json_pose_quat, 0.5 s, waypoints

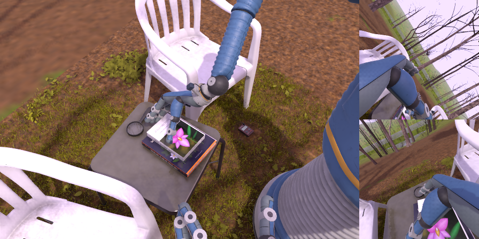R 682 -443 567, 61 42 -67, 32 -91 -27, 154, tips 27 -18 196, 37 160 201, 7 168 200, -22 171 193. L 614 67 907, -13 -99 6, -99 12 -3, 154, tips 26 17 196, 37 -167 199, 7 -168 200, -22 -169 194. Camera 761 246 1483, -15 -61 -78, -97 24 0
{"right": {"position": [0.682, -0.443, 0.567], "rotation": [0.189, -0.908, -0.102, -0.359], "gripper": 0.154, "thumb": [0.027, -0.018, 0.196], "index": [0.037, 0.160, 0.201], "middle": [0.007, 0.168, 0.200], "ring": [-0.022, 0.171, 0.193]}, "left": {"position": [0.614, 0.067, 0.907], "rotation": [0.539, 0.444, -0.521, 0.491], "gripper": 0.154, "thumb": [0.026, 0.017, 0.196], "index": [0.037, -0.167, 0.199], "middle": [0.007, -0.168, 0.200], "ring": [-0.022, -0.169, 0.194]}}

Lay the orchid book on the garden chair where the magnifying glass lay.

{"right": {"position": [0.630, -0.372, 0.567], "rotation": [0.191, -0.908, -0.102, -0.359], "index": [0.037, 0.167, 0.198], "ring": [-0.022, 0.167, 0.194]}, "left": {"rotation": [0.539, 0.444, -0.521, 0.492]}}
